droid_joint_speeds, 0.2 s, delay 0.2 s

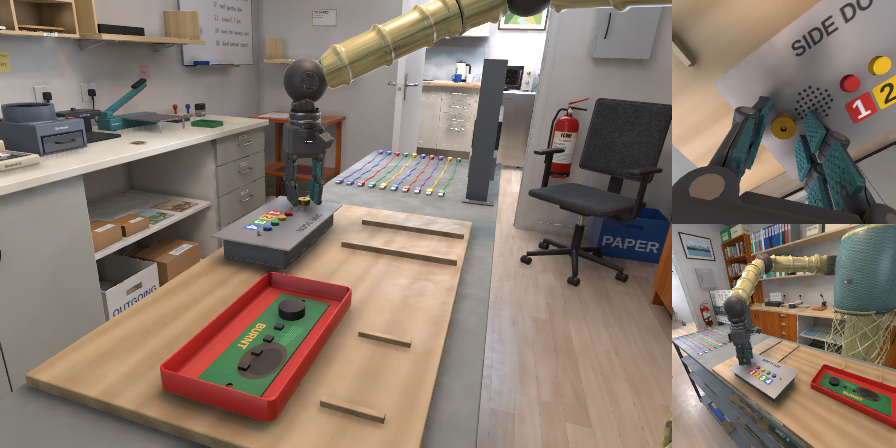R joints 94 19 62 75 102 65 -96, 870 -37 86, 0 0 -100, 53 85 0, 38. Torso joints 743. Camera 235 671 367, 57 -74 -34, -78 -62 3

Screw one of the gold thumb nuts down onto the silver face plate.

[-0.01, 0.00, 0.01, -0.01, 0.00, 0.00, -0.13, 0.66, 0.000]
